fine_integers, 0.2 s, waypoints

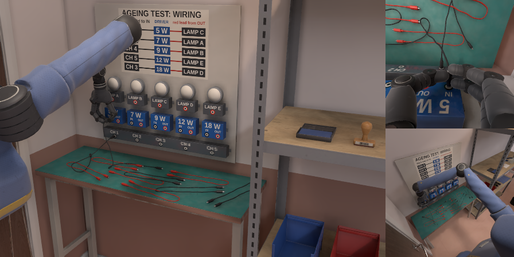R 879 77 194, 11 0 -99, 2 100 0, 0, tips 0 -13 160, 15 6 160, -15 13 160. Base. Camera -706 -1167 817, 86 41 -32, 43 -90 0
87941,7703,19370,291,30310,-35,6,0,-1307,15974,1517,588,16036,-1517,1311,16003,0,0,0

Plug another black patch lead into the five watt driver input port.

88613,7601,19440,302,30264,-39,0,0,-106,15220,1517,-260,15488,-1517,462,15553,11,-3,2
